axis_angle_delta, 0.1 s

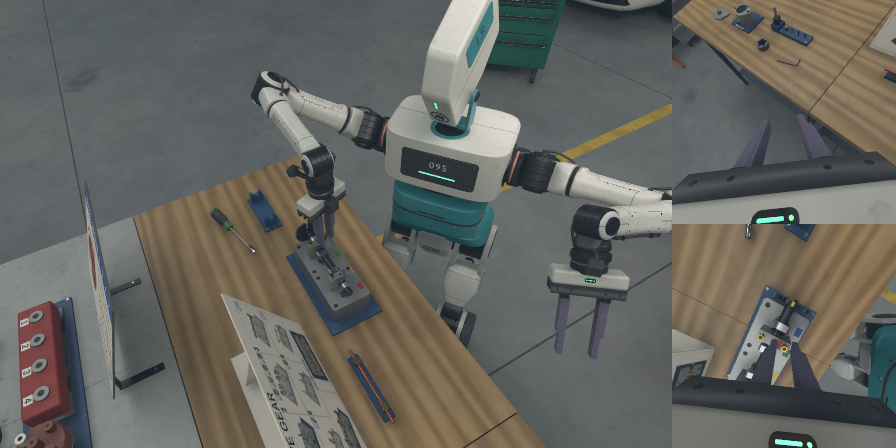R 377 -226 130, 1 0 -100, -96 28 0, 25. L 485 399 192, 54 19 -82, 21 -97 -10, 50. Base. Camera 1046 186 1025, -59 -33 -73, -44 90 -5

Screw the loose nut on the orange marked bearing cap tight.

right position: -0.2 0.0 -0.2; rotation: 0.15 0.99 -0.04 0.3; gripper: 2.9
base: 0.0 0.0 0.0
